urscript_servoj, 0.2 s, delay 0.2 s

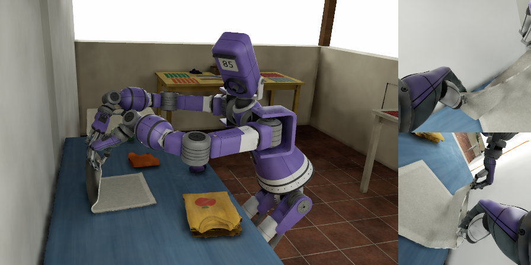R joints 117 35 -76 57 106 -61 -79, 712 -180 986, 47 -4 -88, 9 100 0, 0, tips 17 41 123, 23 56 125, 4 56 126, -13 50 122. L joints 117 20 -81 78 43 -74 65, 695 41 982, 18 1 -98, -98 -7 -18, 0, tips 11 -46 122, 19 -54 125, 3 -55 125, -13 -49 122. Torso joints 376. Base. Camera 689 1336 1560, -27 -91 -32, -96 27 5
servoj([2.0337, 0.6160, -1.3187, 0.9934, 1.8570, -1.0590, -1.3805]) # right
rq_move(255) # right
set_thumb([0.017, 0.041, 0.123]) # right
set_index([0.023, 0.056, 0.125]) # right
set_middle([0.004, 0.056, 0.126]) # right
set_ring([-0.013, 0.050, 0.122]) # right
servoj([2.0380, 0.3537, -1.4163, 1.3678, 0.7528, -1.2961, 1.1323]) # left
rq_move(255) # left
set_thumb([0.011, -0.046, 0.122]) # left
set_index([0.019, -0.054, 0.125]) # left
set_middle([0.003, -0.055, 0.125]) # left
set_ring([-0.013, -0.049, 0.122]) # left
set_torso([0.376])
set_base([0.000, 0.000, 0.0000])

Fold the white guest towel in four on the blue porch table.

servoj([2.0148, 0.7111, -1.3608, 1.1458, 1.9012, -1.0848, -1.3144]) # right
set_thumb([0.019, 0.068, 0.110]) # right
set_index([0.019, 0.039, 0.118]) # right
set_middle([0.005, 0.046, 0.121]) # right
servoj([1.9963, 0.4330, -1.4677, 1.6201, 0.6323, -1.3688, 1.3148]) # left
set_thumb([0.019, -0.069, 0.110]) # left
set_index([0.020, -0.036, 0.117]) # left
set_middle([0.005, -0.047, 0.121]) # left
set_ring([-0.013, -0.048, 0.122]) # left
set_torso([0.375])
set_base([0.000, 0.000, -0.0001])
